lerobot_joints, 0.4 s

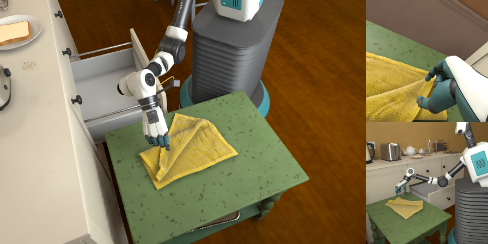R joints 61 -4 68 -149 76 146, 693 25 620, -1 23 -97, 76 63 14, 22, tips 15 21 124, 15 73 125, 6 44 74, -10 40 66, -21 39 60. Torso joints 81. Camera 1096 311 1383, -53 -29 -80, -48 88 0
{"j1.pos": 60.6, "j2.pos": -4.2, "j3.pos": 68.1, "j4.pos": -149.0, "j5.pos": 76.0, "j6.pos": 146.0, "grip.pos": 23, "thumb_x.pos": 15.2, "thumb_y.pos": 21.4, "thumb_z.pos": 124.3, "index_x.pos": 14.9, "index_y.pos": 72.5, "index_z.pos": 125.0, "middle_x.pos": 6.2, "middle_y.pos": 43.8, "middle_z.pos": 73.9, "ring_x.pos": -9.6, "ring_y.pos": 40.3, "ring_z.pos": 65.7, "little_x.pos": -21.2, "little_y.pos": 39.4, "little_z.pos": 59.7, "t1.pos": 80.5}

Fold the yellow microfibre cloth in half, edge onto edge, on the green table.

{"j1.pos": 52.0, "j2.pos": -1.4, "j3.pos": 83.8, "j4.pos": -142.9, "j5.pos": 94.6, "j6.pos": 137.6, "grip.pos": 23, "thumb_x.pos": 14.6, "thumb_y.pos": 21.1, "thumb_z.pos": 124.0, "index_x.pos": 14.4, "index_y.pos": 73.3, "index_z.pos": 125.3, "middle_x.pos": 6.1, "middle_y.pos": 43.9, "middle_z.pos": 73.2, "ring_x.pos": -9.6, "ring_y.pos": 40.2, "ring_z.pos": 65.6, "little_x.pos": -21.0, "little_y.pos": 39.5, "little_z.pos": 59.7, "t1.pos": 80.5}
